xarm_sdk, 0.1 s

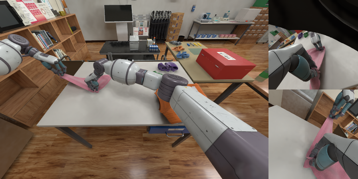R 754 327 822, 1 0 -100, 23 97 0, 0, tips 21 47 153, 30 68 155, 5 64 155. L 799 568 946, 0 -9 -100, -14 99 -9, 1, tips 20 -44 154, 29 -66 156, 6 -66 153. Base. Head 0 46. Camera 227 0 1356, 70 0 -72, 0 -100 0
right.set_servo_cartesian([754.3, 326.6, 822.4, 179.8, 0.5, 166.9])
right.set_gripper_position(0)
right.move_thumb(21.2, 46.7, 153.0)
right.move_index(30.3, 68.0, 155.1)
right.move_middle(5.1, 64.2, 154.5)
left.set_servo_cartesian([798.7, 567.8, 946.4, -174.9, -0.5, -172.2])
left.set_gripper_position(8)
left.move_thumb(20.4, -44.2, 153.9)
left.move_index(29.1, -65.6, 155.7)
left.move_middle(6.4, -65.9, 153.3)
base.move(0.0, 0.0, 0.0)
head.move(0.0, 45.8)

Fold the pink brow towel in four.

right.set_servo_cartesian([754.0, 325.6, 818.4, 180.1, 0.5, 166.9])
right.set_gripper_position(4)
right.move_thumb(24.1, 73.2, 142.3)
right.move_index(29.1, 48.1, 147.1)
right.move_middle(6.3, 54.5, 149.6)
left.set_servo_cartesian([799.2, 568.9, 946.7, -175.0, -0.4, -172.2])
left.set_gripper_position(0)
left.move_thumb(24.5, -75.3, 141.4)
left.move_index(28.6, -42.0, 145.7)
left.move_middle(6.7, -59.8, 150.2)
base.move(0.0, -0.1, 0.0)
